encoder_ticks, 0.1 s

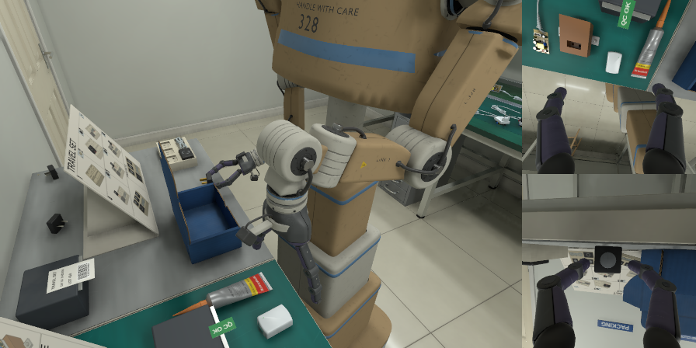R joints -24 0 -32 57 60 20 -52, 239 -316 880, 86 -38 -34, 41 91 0, 58, tips 0 -37 146, 0 37 146. L joints 22 -4 -14 91 6 -114 100, 407 193 1037, 0 0 -100, 0 -100 0, 126, tips 0 75 146, 0 -74 147. Torso joints 736. Base. Camera 666 447 1480, -53 -64 -56, -76 65 -1
1780,2053,1688,2697,2728,2276,1453,58,0,-37,146,0,37,146,2300,2007,1884,3086,2111,755,3182,126,0,75,146,0,-74,147,736,0,0,2048

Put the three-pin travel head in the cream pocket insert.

1787,2050,1693,2685,2723,2277,1456,57,0,-37,146,0,37,146,2300,2007,1884,3086,2111,755,3182,126,0,75,146,0,-74,147,736,0,0,2048
